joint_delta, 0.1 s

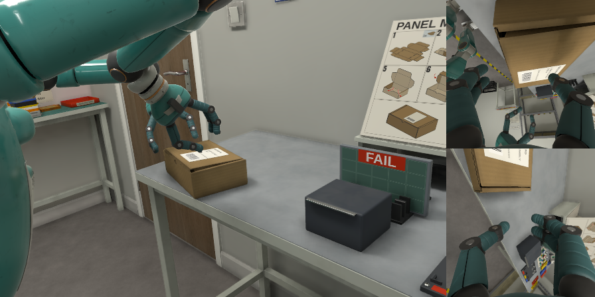R joints 119 50 -99 123 59 -81 117, 503 -89 968, 62 -13 -77, 76 -16 64, 36, tips 0 -27 145, 12 26 146, -12 26 146. L joints 84 56 -64 75 -63 72 8, 559 126 912, -9 -58 -81, 93 -34 14, 101, tips 0 57 147, 12 -61 147, -12 -62 146. Torso joints 451. Base. Camera 28 -726 1192, 60 74 -31, 75 -65 -9

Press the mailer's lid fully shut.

R498499499499500501500500t500500501i500500500m500500500 L540449471363482549511506t500506499i500500500m500500500
